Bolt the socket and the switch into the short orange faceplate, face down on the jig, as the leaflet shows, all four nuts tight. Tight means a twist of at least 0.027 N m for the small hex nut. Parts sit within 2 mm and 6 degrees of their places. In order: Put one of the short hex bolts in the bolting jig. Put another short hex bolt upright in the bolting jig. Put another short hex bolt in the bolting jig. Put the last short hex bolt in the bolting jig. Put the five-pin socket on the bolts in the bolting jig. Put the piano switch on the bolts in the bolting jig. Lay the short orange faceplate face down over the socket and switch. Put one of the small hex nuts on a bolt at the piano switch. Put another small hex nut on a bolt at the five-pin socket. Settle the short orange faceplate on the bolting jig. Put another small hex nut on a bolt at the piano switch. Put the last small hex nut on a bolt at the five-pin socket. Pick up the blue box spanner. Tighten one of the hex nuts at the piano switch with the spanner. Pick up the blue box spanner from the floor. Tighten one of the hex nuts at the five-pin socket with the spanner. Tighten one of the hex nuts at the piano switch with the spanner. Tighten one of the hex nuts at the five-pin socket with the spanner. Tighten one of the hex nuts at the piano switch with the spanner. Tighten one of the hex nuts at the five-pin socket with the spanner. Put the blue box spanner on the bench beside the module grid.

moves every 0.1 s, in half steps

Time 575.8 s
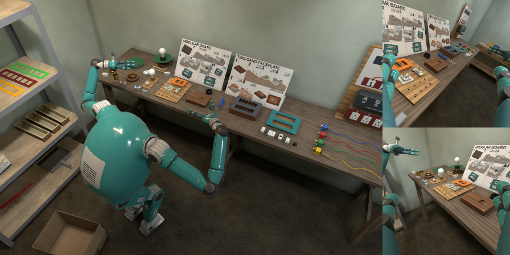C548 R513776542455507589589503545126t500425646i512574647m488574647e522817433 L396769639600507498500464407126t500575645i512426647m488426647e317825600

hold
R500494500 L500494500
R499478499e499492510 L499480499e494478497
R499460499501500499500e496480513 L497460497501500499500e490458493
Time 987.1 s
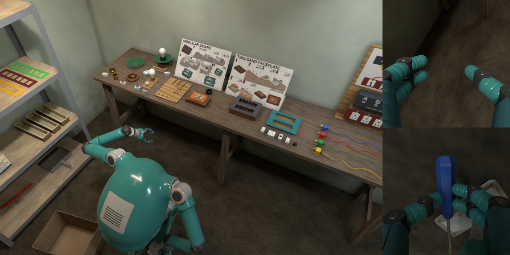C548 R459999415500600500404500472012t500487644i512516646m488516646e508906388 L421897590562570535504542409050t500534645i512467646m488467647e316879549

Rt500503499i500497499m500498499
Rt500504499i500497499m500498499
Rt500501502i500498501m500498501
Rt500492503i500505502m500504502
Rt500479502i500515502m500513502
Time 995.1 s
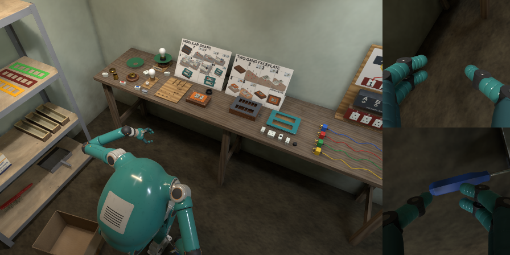C548 R478999410500600499462500593036t500473646i512526647m488526647e498889372 L421897590562570535504542409050t500534645i512467646m488467647e316879549

R507500493501604501500
R503500497500602500500
R500500500500602500500
R500500500500598500500
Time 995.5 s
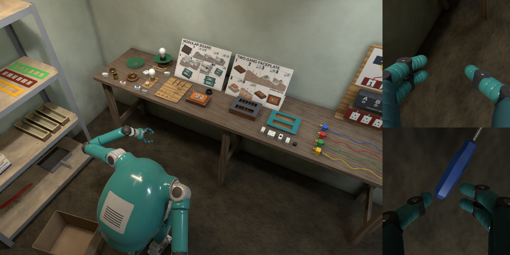C548 R479999409499600500539500592036t500473646i512526647m488526647e480887370 L421897590562570535504542409050t500534645i512467646m488467647e316879549

R500500500500580500500
R500502500500558500500
R500506500499530499500
R500508500
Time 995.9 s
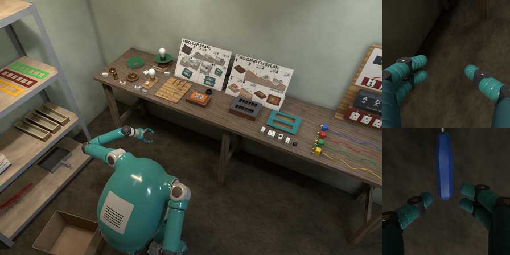C548 R479999408500600500576500565036t500473646i512526647m488526647e468888372 L421897590562570535504542409050t500534645i512467646m488467647e316879549

R501506501500500500500
hold
hold
hold
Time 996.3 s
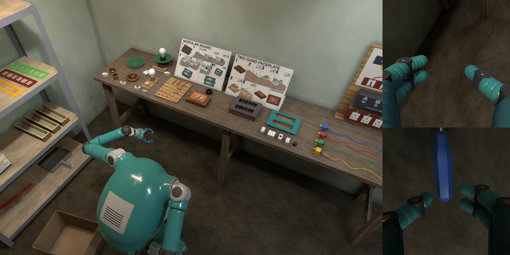C548 R479999409500600500576500565036t500473646i512526647m488526647e468888372 L421897590562570535504542409050t500534645i512467646m488467647e316879549

R499510499
R497520494
R498524496
R500526500
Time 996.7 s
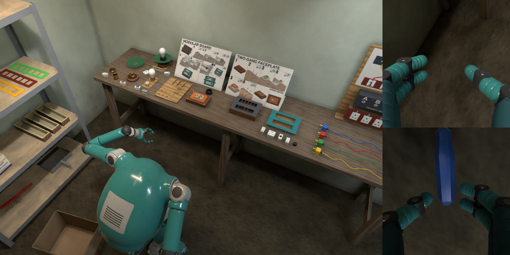C548 R479999408500600500576500565036t500473646i512526647m488526647e468891373 L421897590562570535504542409050t500534645i512467646m488467647e316879549

R499524501
R500518500
R500514500
R500510500
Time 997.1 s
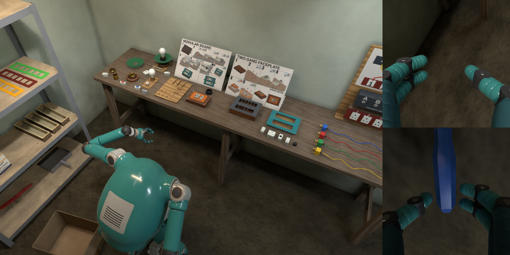C548 R479999408500600500576500565036t500473646i512526647m488526647e469894375 L421897590562570535504542409050t500534645i512467646m488467647e316879549

R500506500
hold
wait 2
R499498501
Rt500506500i500495500m500495500
